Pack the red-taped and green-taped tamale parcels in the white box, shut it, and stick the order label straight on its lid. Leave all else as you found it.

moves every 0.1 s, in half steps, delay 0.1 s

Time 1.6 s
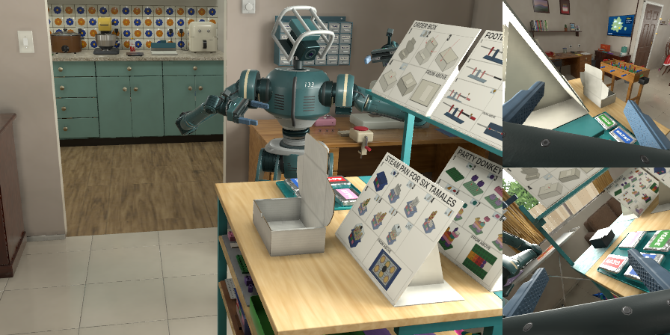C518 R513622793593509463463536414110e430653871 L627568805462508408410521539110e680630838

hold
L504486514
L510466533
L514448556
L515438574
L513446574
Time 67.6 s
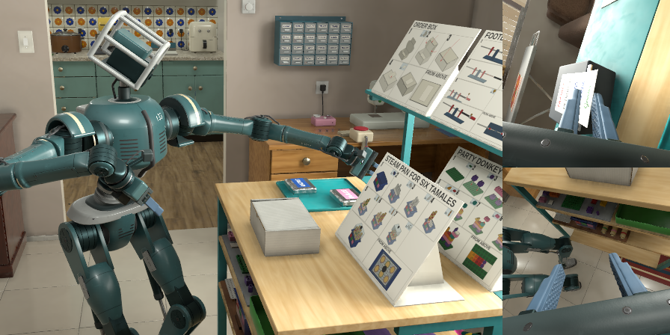C518 R439640592541574553571511430062e344617571 L628664732586548485450583476011e511630767

hold
hold
hold
L496510498
L499494498
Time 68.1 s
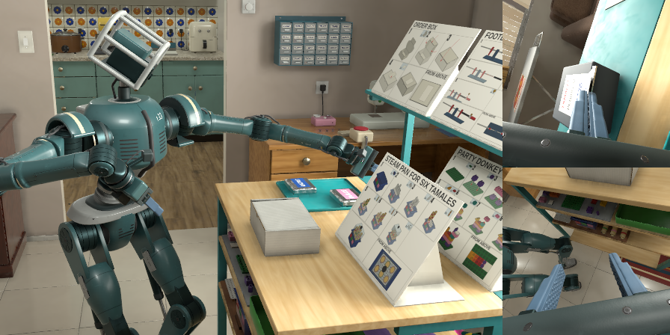C518 R439640592541574553571511430062e344617571 L628662732587546486451584476000e511630767

L500476500
L503458501
L505454501
L510450506
L513446506
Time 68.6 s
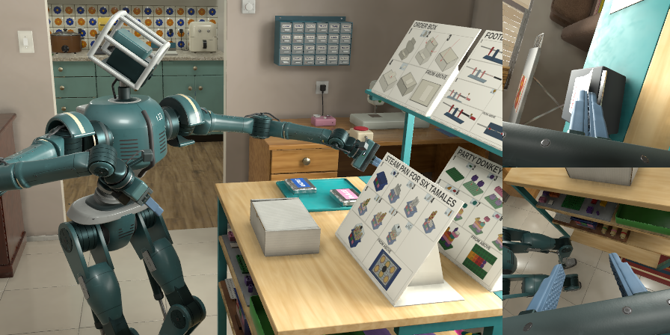C518 R439640592541574553571511430062e344617571 L629655732586548485450583476000e511628767

L508442498
L496442486
L469454458500504500500
L439466436500506500500
L425478423500506500500
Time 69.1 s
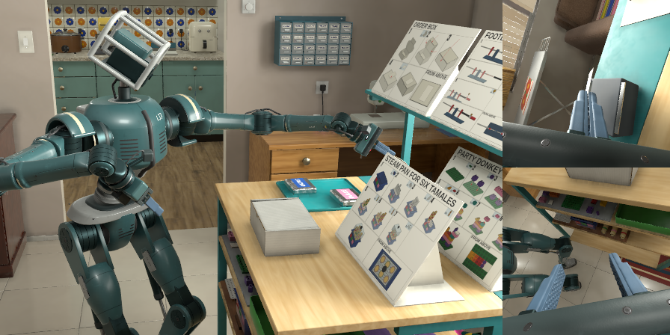C518 R439640592541574553571511430062e344617571 L628641729586548484449583477000e512624767

L421480421500506500500
L418484423500506500500
L416486424498506501500
L415488425498506501500
L414492423498508501500e499494503
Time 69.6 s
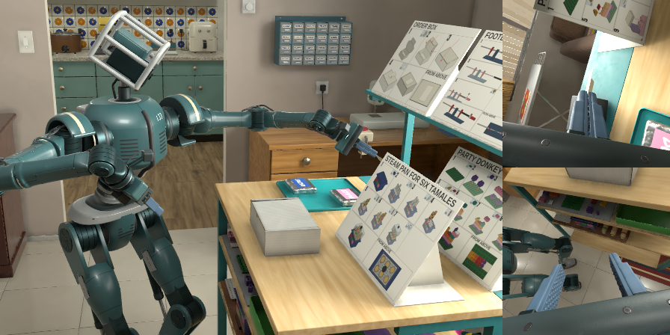C518 R439640592541574553571511430062e344617571 L606635709585548480448583480000e508623773

L413494426500508500500
L412496429500506500500
L410500430498506501500
L411502431498506501500
L410502432500506500500
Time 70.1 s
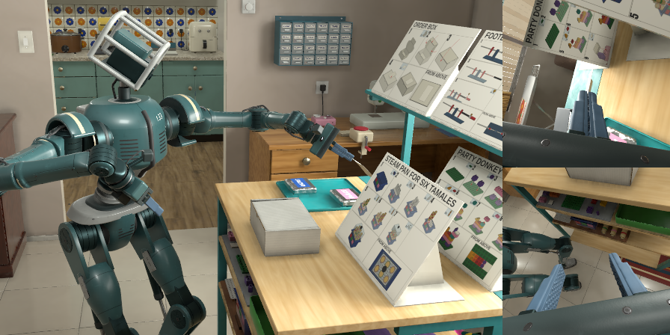C518 R439640592541574553571511430062e344617571 L583634689584548474447583483000e509623771

L407504432500508500500
L408506433498508501500
L408508433499506503500
L409510435500506500500e521516437
L406512434500506500500
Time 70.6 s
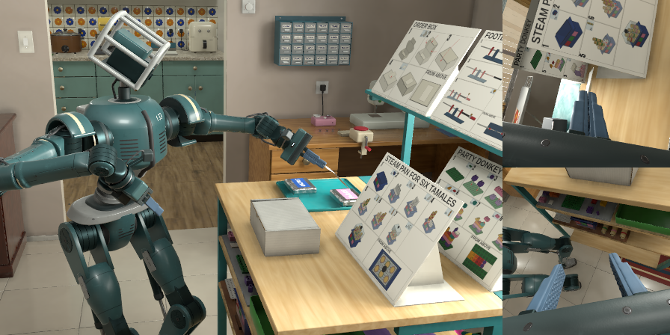C518 R439640592541574553571511430062e344617571 L558635671582548469446583486000e514628761

L408512438500506500500
L408514438500506500500
L412516440498506501500e511514420
L419516445499506503500e511488424
L436512458501506502500e509476439
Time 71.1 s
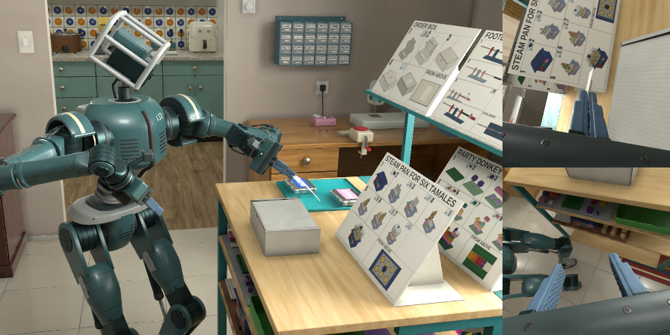C518 R439640592541574553571511430062e344617571 L534639654580548465445583489000e518633740

L455508471e506476455
L478506485500502500500e502484476
Le500494493
hold
hold
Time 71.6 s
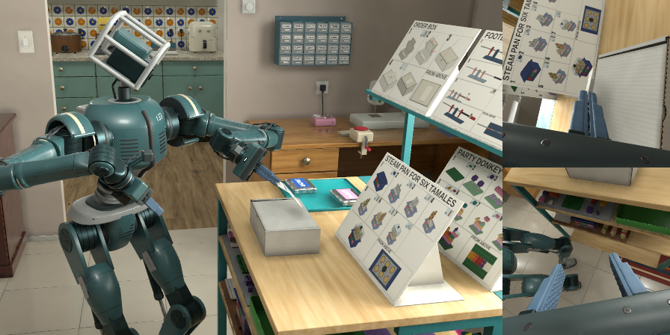C518 R439640592541574553571511430062e344617571 L524641648579548463445583491000e520629730

hold
hold
L497516499500498500500e502496499
L494532501500496500500e502496499
L491538501e500490493
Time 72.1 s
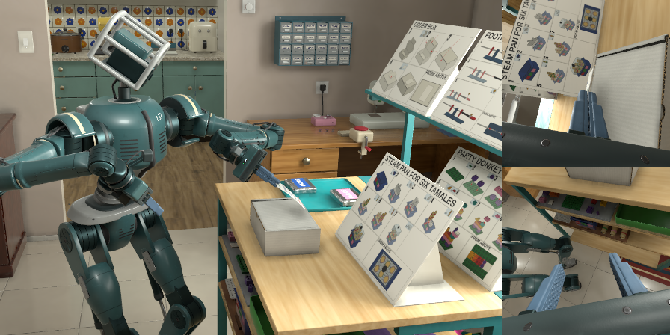C518 R439640592541574553571511430062e344617571 L524643648580548463445583490000e520628730

L488538500500498500500e501486490
L486532499e500490488
L483530498e500486484
L482530497501500502500e502486483
L486530496e500490484
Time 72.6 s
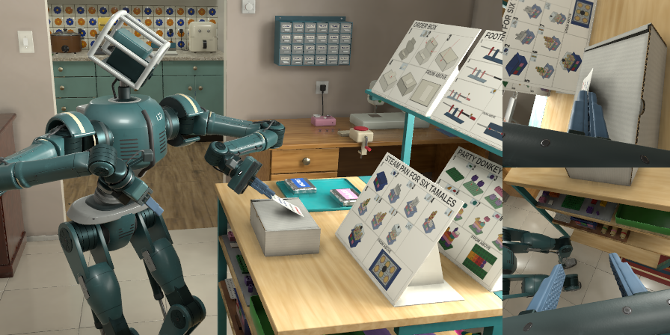C518 R439640592541574553571511430062e344616571 L520652648580548465446583489000e520625728

L487530498e500488484
L489532497e500488484
L492532498e500486484
L493528500e501482486
L496518500
